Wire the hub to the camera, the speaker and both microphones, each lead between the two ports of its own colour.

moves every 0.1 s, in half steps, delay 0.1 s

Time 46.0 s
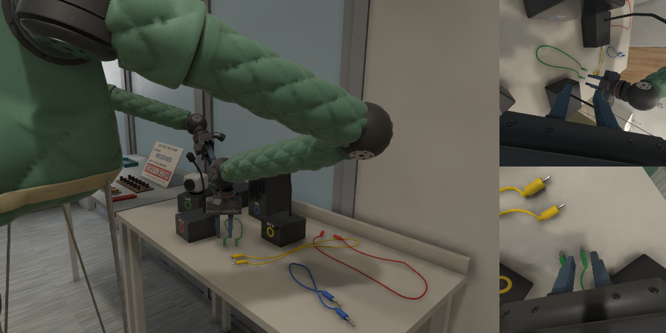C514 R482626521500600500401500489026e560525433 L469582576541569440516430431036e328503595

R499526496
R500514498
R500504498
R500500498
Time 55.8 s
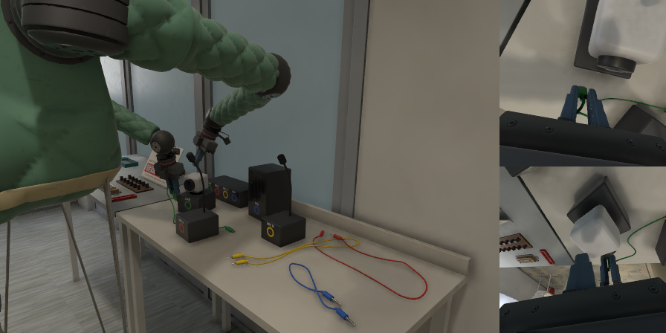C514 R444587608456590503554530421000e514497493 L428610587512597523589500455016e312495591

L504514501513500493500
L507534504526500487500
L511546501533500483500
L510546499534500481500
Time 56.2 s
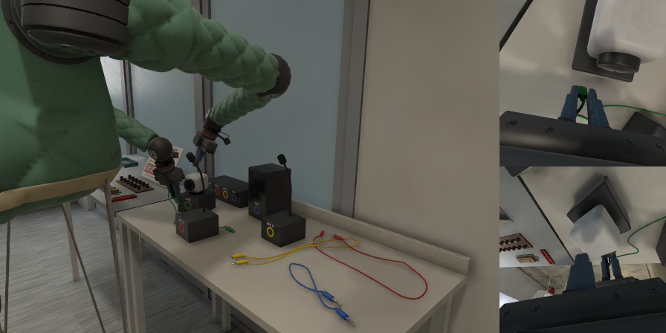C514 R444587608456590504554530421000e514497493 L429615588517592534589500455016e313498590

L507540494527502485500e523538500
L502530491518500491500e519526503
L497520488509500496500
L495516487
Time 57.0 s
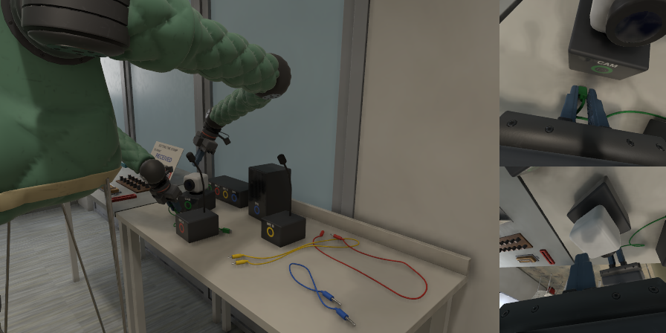C514 R444587608456590504554530421000e514497493 L429626585525584548589500454016e317508590

L492514484485500508500
L492514485480500511500
L495512487476500512500
L495514489476500512500
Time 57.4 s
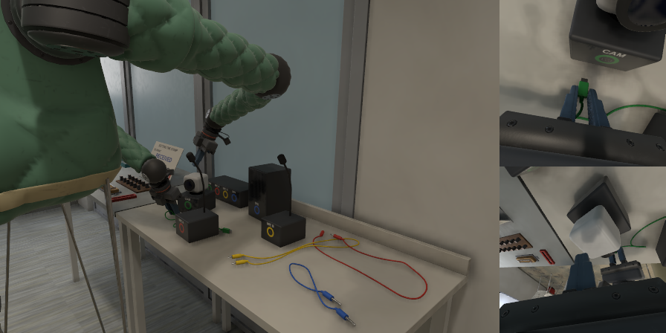C514 R444587608456590504554530421000e514497493 L427629582520590538589500454017e318507590

L498512490478500512500
L498510492482500511500
L499504494489500505500
L499500496496500501510
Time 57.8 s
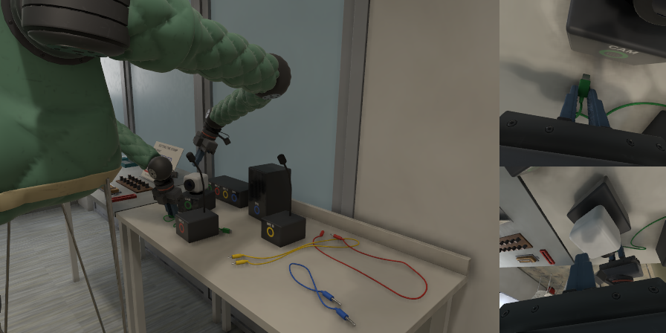C514 R444587608456590504554530421000e514497493 L427632581513596524589500454017e320506592

hold
hold
hold
hold
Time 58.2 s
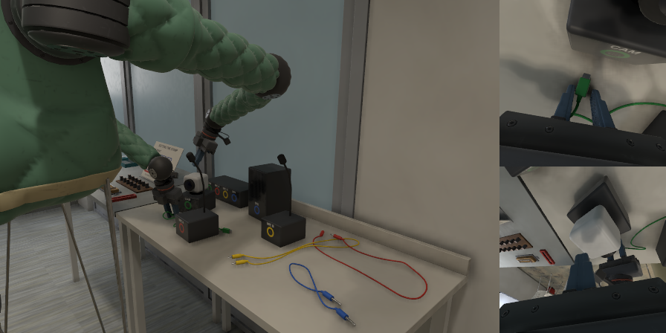C514 R444587608456590504554530421000e514497493 L427632581513596523589499454027e320506592

hold
L500494500486502495503e501484504
L499492502471504491500
L500490506462504487500
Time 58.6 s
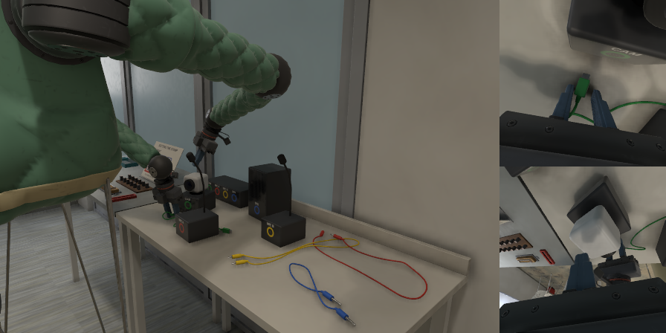C514 R444587608456590504554530421000e514497493 L427632581515598516588494454030e319505592

R499496496 L499492504461506485500
L501492504467506486500
L503492503474506488500
L504494499486504493497
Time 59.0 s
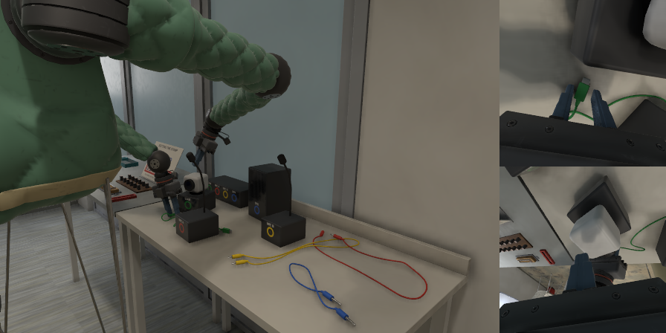C514 R444587608456590504554530421000e514497493 L427631583525596490585473454030e314499591

L501496496496502499497
L499496494498500500497
hold
hold
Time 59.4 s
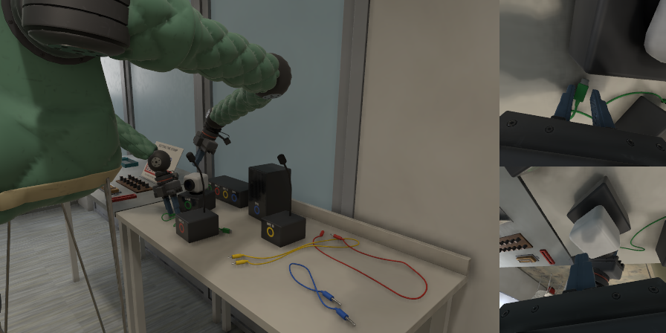C514 R444587608456590504554530421000e514497493 L427631583527595485584469455027e314499591

hold
hold
hold
hold
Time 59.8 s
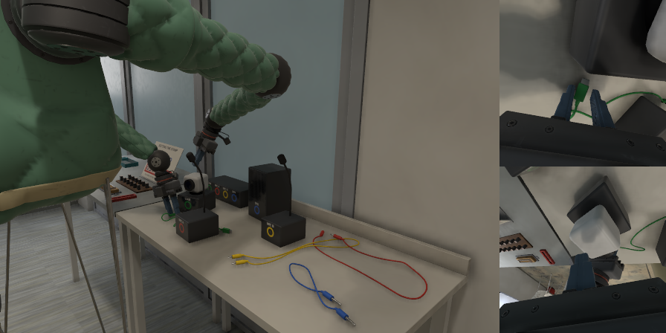C514 R444587608456590504554530421000e514497493 L427631583527595485584469455027e314499591

L501498496500504492500
L500498494500508484500
L499498494499510482500
L499496494500508485500
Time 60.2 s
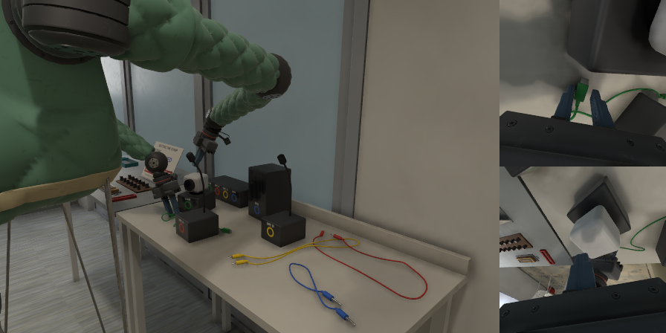C514 R444587608456590504554530421000e514497493 L427631582533593484579463452027e312499590

L499496496500504492500
hold
L501498496
hold
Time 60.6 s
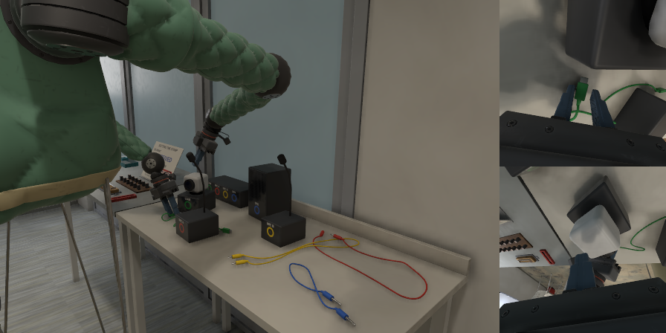C514 R444587608456590504554530421000e514497493 L427631582538591482576459450027e310498589

L501498496500500500473
hold
hold
hold
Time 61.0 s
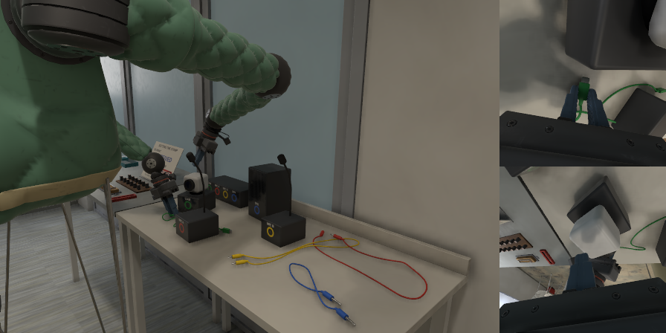C514 R444587608456590504554530421000e514497493 L427631582538591482576459450016e310498589

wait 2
R501510496 L503484497505498503500
R501522496 L506470499512494505500
R499524494 L512474499521490509500
R499518494 L516484500530488513500
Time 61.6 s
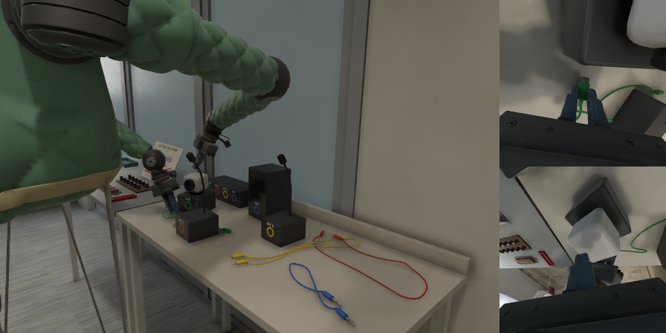C514 R444590608456590504554530421000e514499493 L428627583535593489579464450016e309497589

R499514494 L523488502539486515500
R499508496 L526486504546484517500e553532515
R500504498 L524484504544484518500e560530518
R500504498 L521484503534488514500
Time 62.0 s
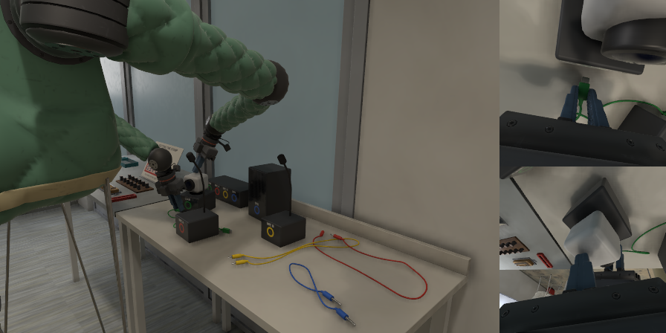C514 R444593608456590504554530421000e513501493 L433625584524595519587488452016e315501591

R499504496 L513488501523494509500
R499506496 L504492499511498503500
R499512496500500498500
R499518494
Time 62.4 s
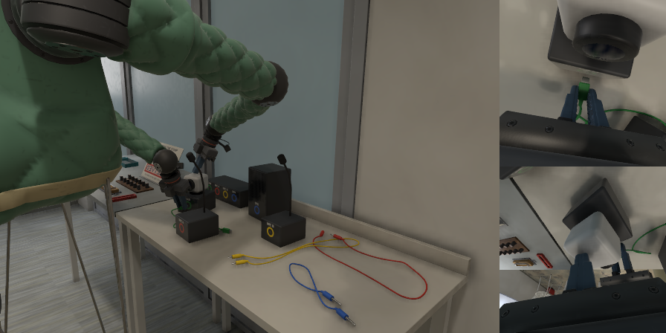C514 R444594608456590504554530421000e512502493 L435623584518593534589500455016e322505593

R500522494
hold
hold
hold
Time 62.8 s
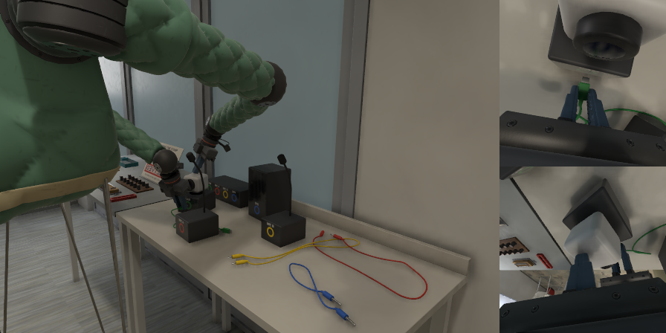C514 R444594608456590504554530421000e512502493 L435623584518593534589499455016e322505593

L500498500
L500498502500500502500
L501498506
L504498507499500502500
L504498507
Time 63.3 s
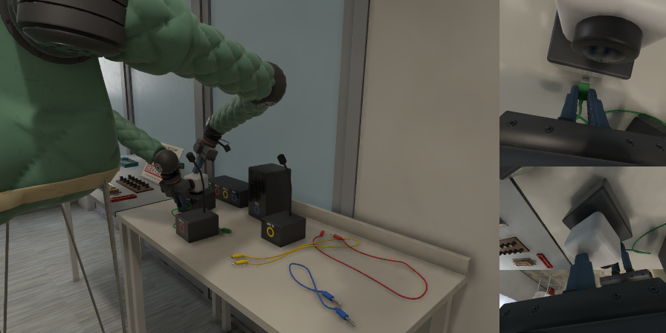C514 R444594608456590504554530421000e512503493 L435624585517593534589500455016e323505593

L504496507
L504496507
L504496509
L504498509
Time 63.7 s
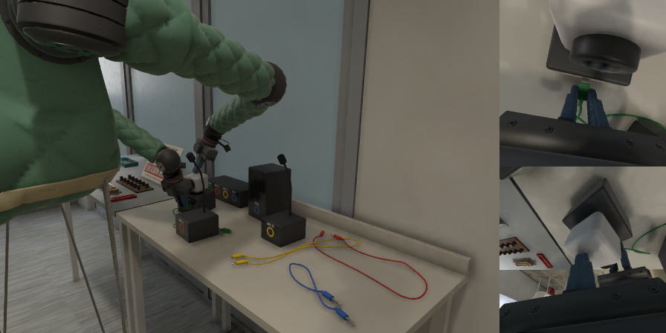C514 R444594608456590504554530421000e512503493 L436624587516593533589500454016e324505593

L507498513
L508498516
L511498520
R501498498500500500500 L500498500500500500500
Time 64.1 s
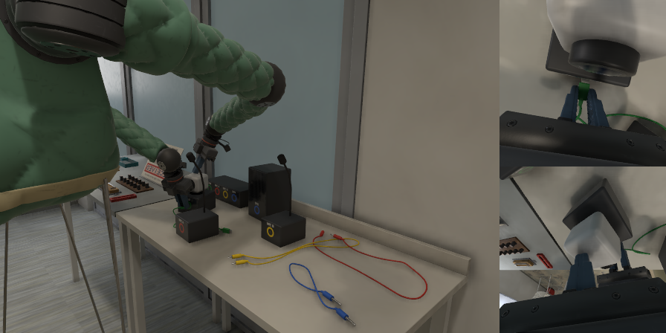C514 R444594608456590504554530421000e511503494 L436624587516594531589500454016e324505593

L500498500504500499500
hold
R499498494
hold
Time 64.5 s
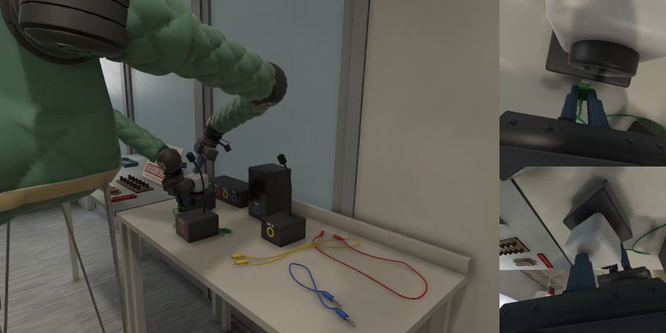C514 R444594608456590504554530421000e512502493 L436624587515594531589501454016e323505593

hold
R499508496 L500498500503500497500
R499516496
R499526496 L503498503
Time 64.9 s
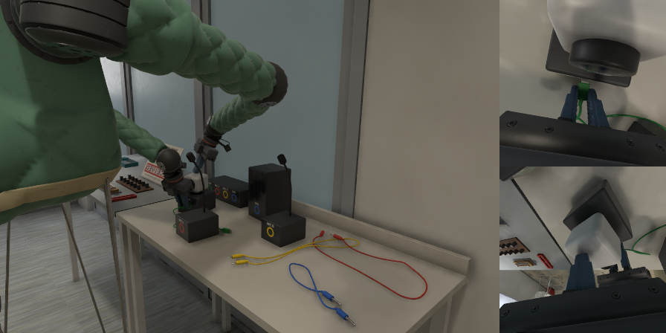C514 R444594608456590504554530421000e512502493 L436624587517593532589500454016e323505593

R499532494 L504496507502498500500
R499534494 L507496511
L508496515
L509496518
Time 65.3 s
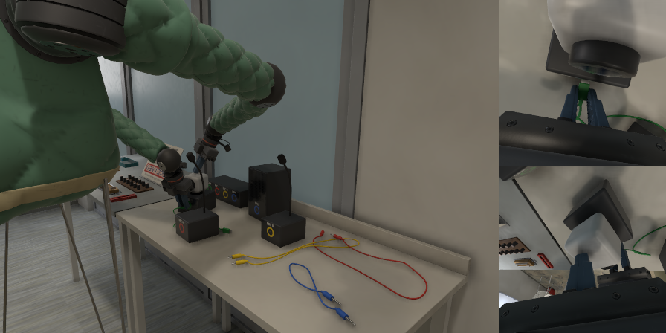C514 R444594608456590505554531422000e511503493 L436624587516593532589500455016e324505593

L509496520
hold
hold
L501496504
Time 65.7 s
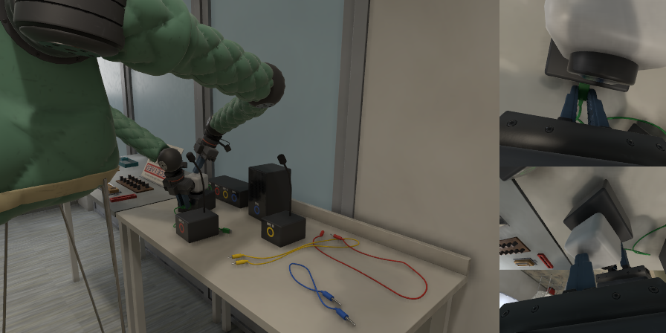C514 R444594608456590505554531421000e511504494 L437624588516594531589500454016e324505593

L499496496
L497496495
hold
hold
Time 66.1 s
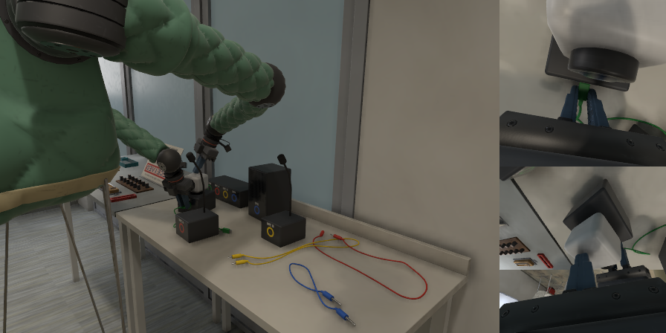C514 R444594608455589504554530421000e511504494 L437624588517593533589500455016e324506593

L500496498
L500496498500500502518
L500496500
hold
hold
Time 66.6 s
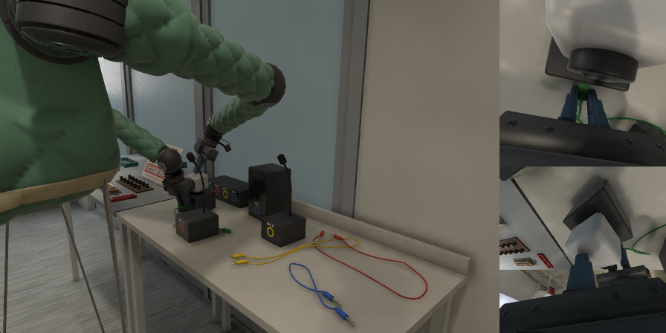C514 R444594608455589504554530421000e511503494 L437624588516593533589500455020e324506593

R499532494
R497510495
R498486490500502498510
R504462483499512496507
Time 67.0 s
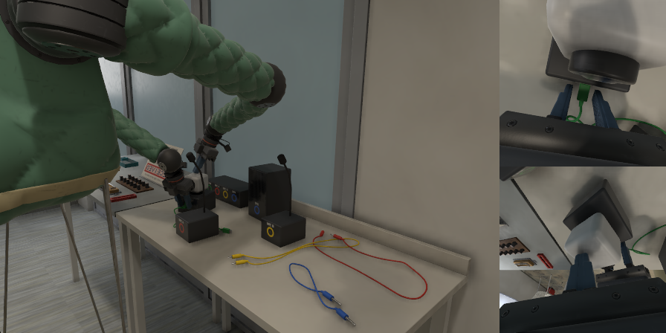C514 R444594608456590504554530421000e511503493 L437624589516593533589501455034e324506593

R516446473499526494510
R531458459498542490500
R540484453497550486508e531438490
R544502454494556485500
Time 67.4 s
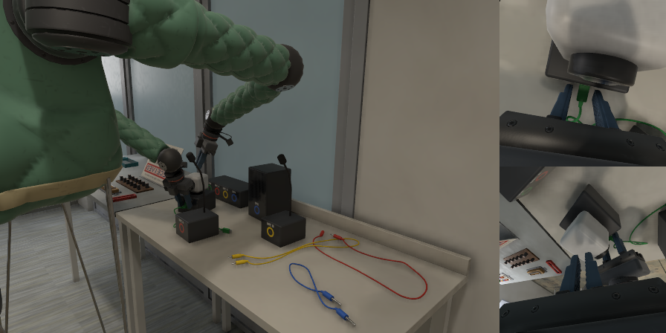C514 R449587602463592512535526410015e522492490 L437623589516593533589501455034e323505593

R543512458493558487506
R540520461491558488500
R539524459489560488505 L500496498
R538528455487560489500e497492503 L499474494
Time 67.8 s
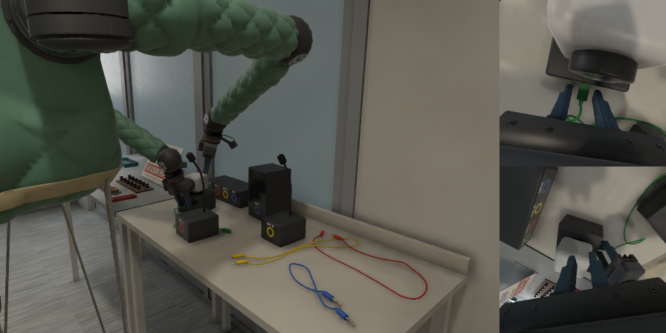C514 R458590594480596519496519402026e526475488 L437624589516593533589501455034e323505593

R538530455487556491500e504528499 L494450491
R538534453486556493500e505536497 L479428491498502500500
R536536454486560493500e510552491 L467412492494506501500
R534536456486558493500e508552492 L459402502493508504500
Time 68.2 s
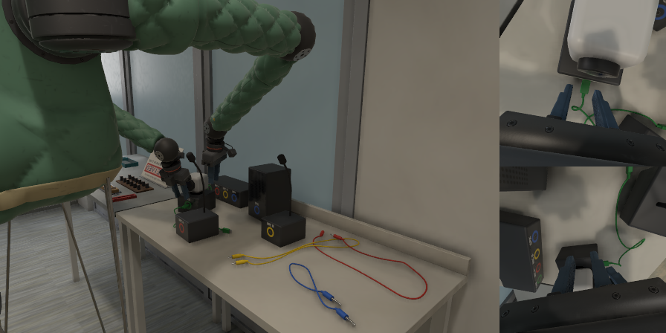C514 R467598585493599515455510411026e528473487 L434611588516593532589500454034e318500592

R533540452484556496503e501542498 L463400516493506504500
R532536455485556498500e495528503 L479412538493506504500
R528536458485552500500 L493436555493508504500
R525526467488540501500 L502466557495506503500
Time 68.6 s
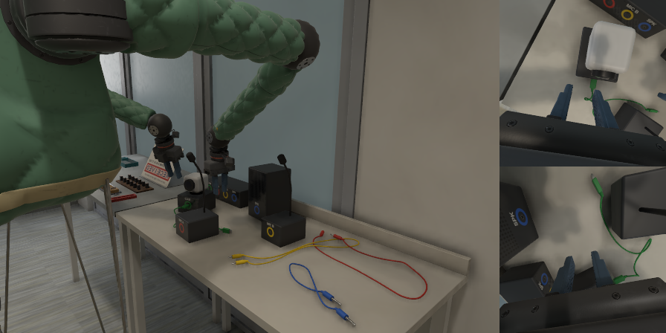C514 R474606575500600505422503437029e530478484 L428592593516595526586500449034e305489588

R515518478492524502500 L503496545
R509506487496512501500 L502502524
hold
hold
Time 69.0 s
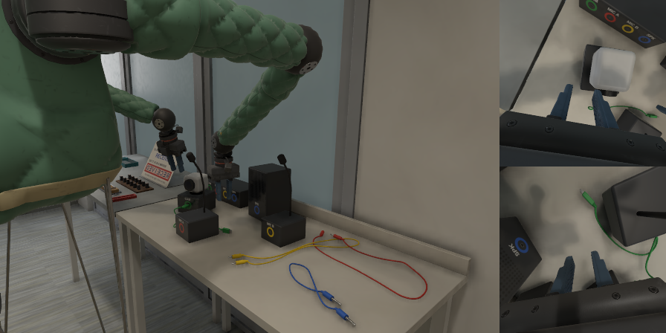C514 R477610572500600500413499450029e532481483 L428591602515596524585500447034e303487588

L497498495
hold
hold
hold
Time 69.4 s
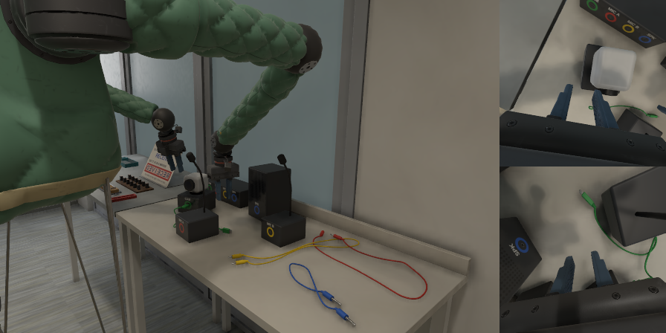C514 R477610572500600500413500450029e532481483 L427591602515596524585500447034e303487587

L501500498
L501498496
hold
hold
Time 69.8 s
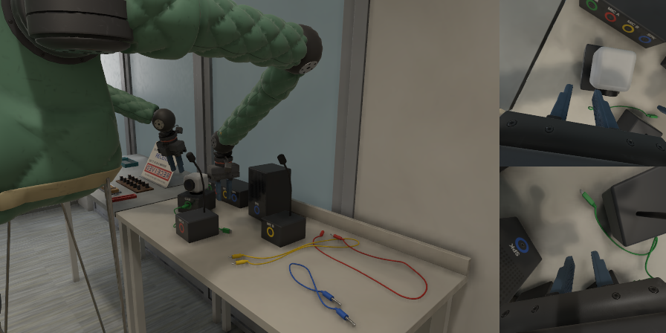C514 R477610572500600500413500450029e532481483 L428591602515596524585500447034e304487588

hold
R509504479502488500500 L518476489497502495500
R523512459502472500497 L536454480491506488500
R537514435500458500500 L533446469483510473500
R539512416500450500500 L517450461474514463503
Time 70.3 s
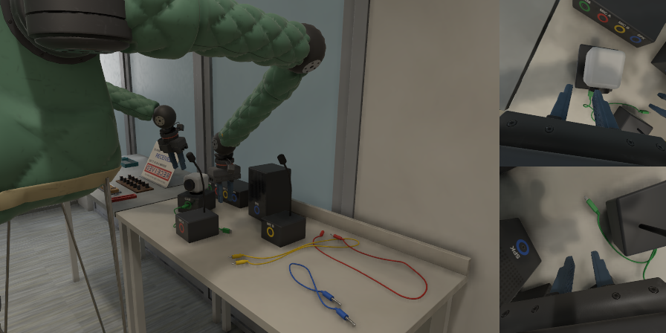C514 R479611568500600501419500442026e535481481 L432586600519596520584494446034e304487588

R527516413500450500500 L493462456468518456500
R513524420500452500500e531524467 L477474458466518455500
R497524449500464500500e519546477 L470488464469514460500
R491520473500478498500e507548488 L472494470471512468500
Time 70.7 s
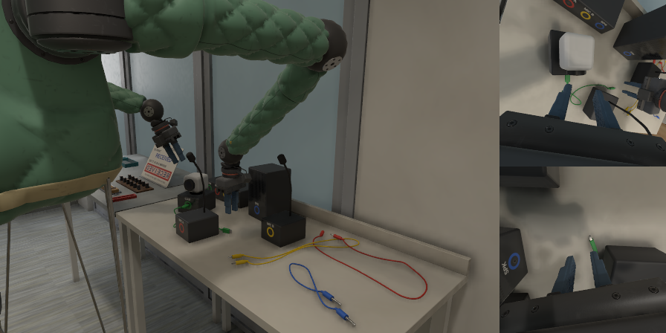C514 R485616549500600501448501414026e546482470 L431578591551586493568455442037e286480577

R490516486500486500500 L472498470474512471500
R493510489 L467500469475512473500
L463500468475510475500
L463498468475510475500
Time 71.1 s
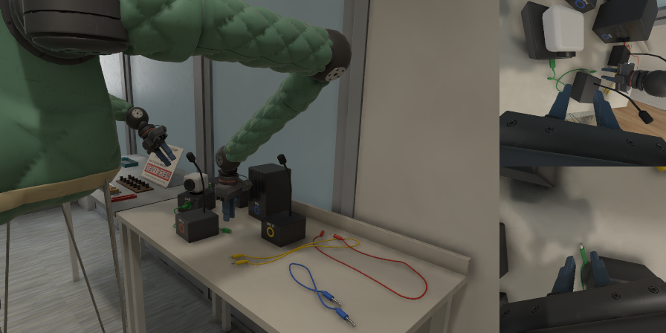C514 R484620547500600501456500410026e547486469 L425579586565572475553434447037e281478573

L466498471480508478500
L474498478485508483500
L486498487492504492500
hold
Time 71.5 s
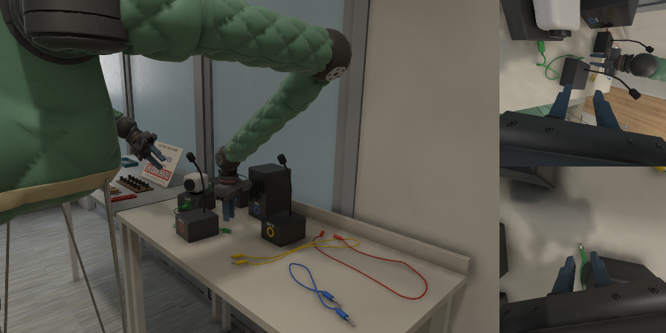C514 R484619547500600501456500410026e547485469 L418579580573557461539420455037e277477570

hold
hold
hold
L497494495
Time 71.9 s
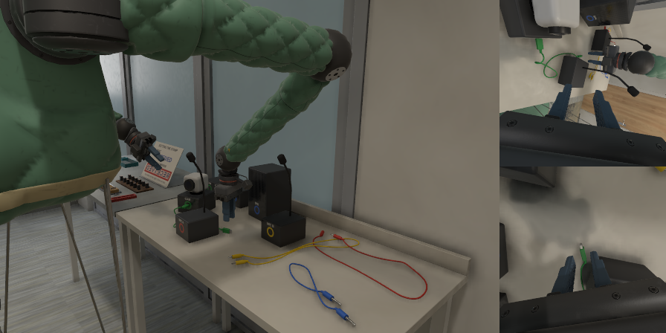C514 R484620547500600500456500410026e547485469 L417579580573555460538418456037e277477570

hold
hold
hold
R501518498
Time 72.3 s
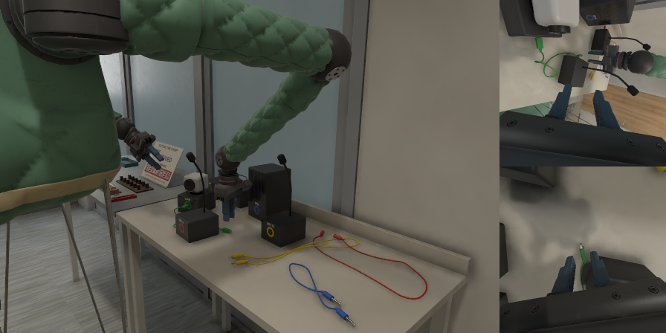C514 R484620547500600501456500410026e547485469 L417579580573555460538418456037e277477570

R502538500498500499500
R502544500e486562503
R500542500e495574489
R501536498e494562491 L501496496
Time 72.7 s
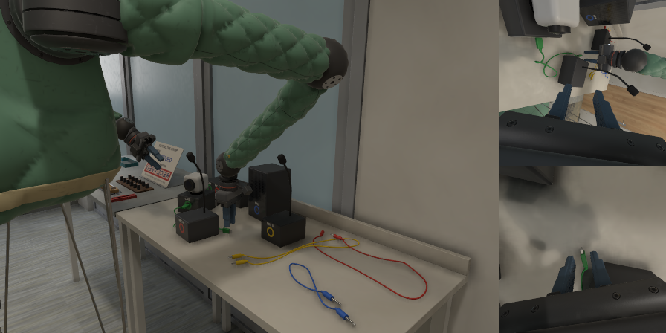C514 R484626547500600499456499410026e545492469 L417579580573555460538419456037e277477570

R499526496
R500512498
R500506498
hold
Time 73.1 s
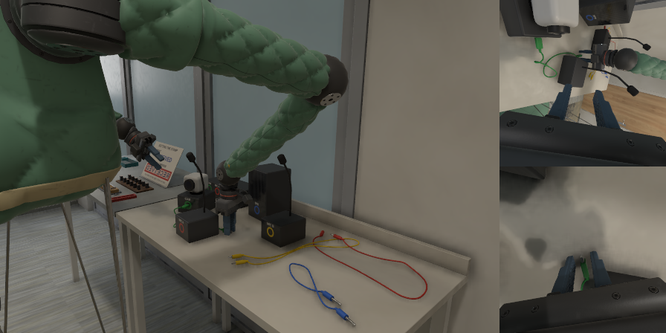C514 R484633547500600499456499410026e545500468 L417579580573555460538419456037e277477570

hold
R499496496502498500474
hold
R499496496500500500500
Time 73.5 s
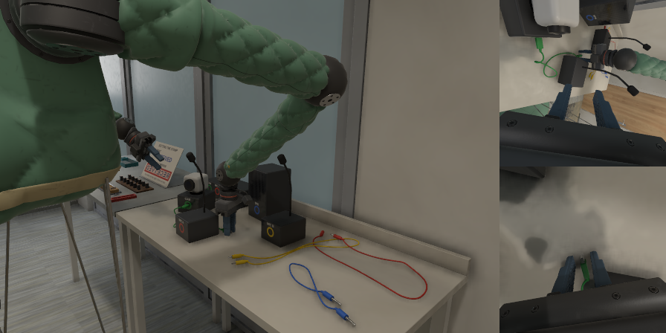C514 R484633547501600500456500410018e545500468 L417579580573555460538419456037e277477570

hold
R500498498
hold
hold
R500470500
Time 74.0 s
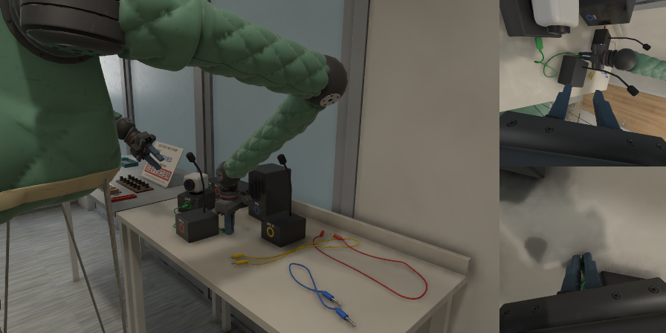C514 R484633547500600500456500410008e545500468 L417579580573555460538419456037e277477570

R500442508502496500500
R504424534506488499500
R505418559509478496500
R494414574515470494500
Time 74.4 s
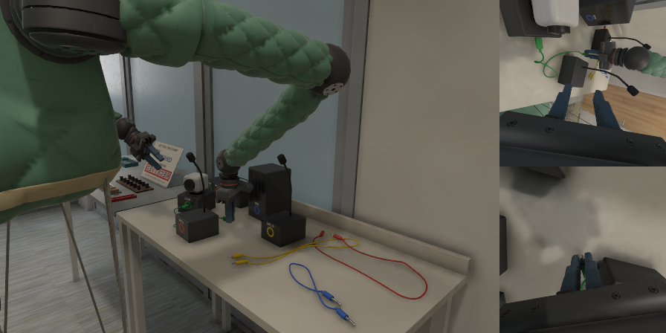C514 R485621552501600502462503408009e546494468 L417579580573555460538419456037e277477570

R480412577519464495500e474454535
R464412569519462495500
R447410561522458497500
R432416550524456498500
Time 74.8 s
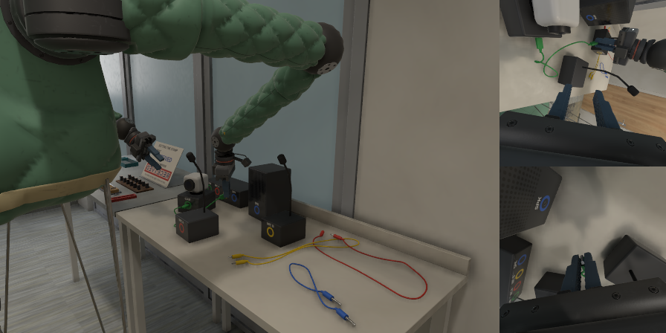C514 R479603569503599516489517402008e543481473 L417579580573555460538418456037e277477570

R422424541525456500500
R408436536524454504500
R397450532524454506500e471500526
R385470527525452508500e465514532
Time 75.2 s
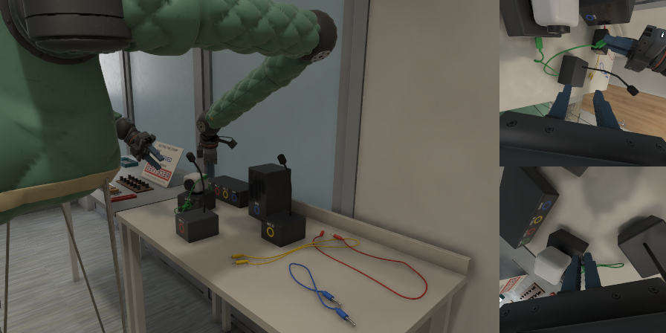C514 R460588578493594533522534409008e540474477 L417579580573555460538419456037e277477570

R385484519523452509500
R386494506521454511500
R395496494520456514500
R422498485516466513500
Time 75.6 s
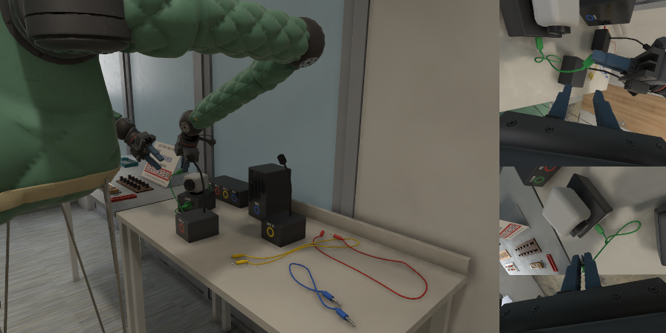C514 R435585582473586542548550428008e534477482 L417579580573555460538418456037e277477570

R450498484510478508500
R475498490
hold
R499498496500500502500
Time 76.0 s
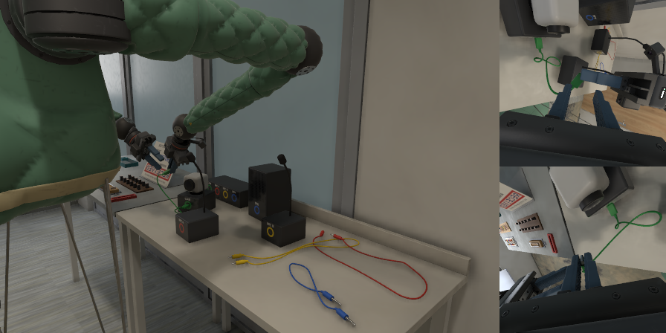C514 R426585580463582543555557439008e532482483 L417579580573555460538419456037e277477570

Re490498509
R501498496500500500500
hold
hold
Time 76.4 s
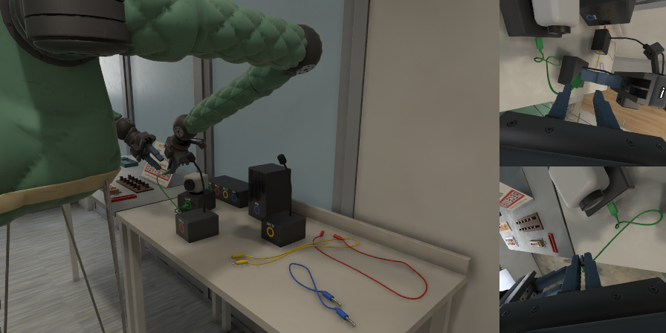C514 R426585580462582543555557439008e532481483 L417579580573555460538419456037e277477570

hold
hold
R499498496493494506500
R497500497487486514500e496518501
R497498497482482519500e509570485
